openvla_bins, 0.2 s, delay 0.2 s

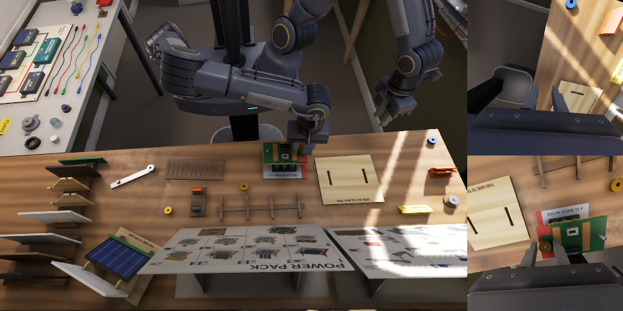R 217 -20 810, 11 48 87, -99 -6 16, 32. L 447 -114 787, 11 49 87, 17 85 -50, 27. Base. Camera 1659, -11 -49 -87

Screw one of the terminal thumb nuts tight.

128 128 128 120 93 65 74 128 128 128 128 128 128 62 128 128 128
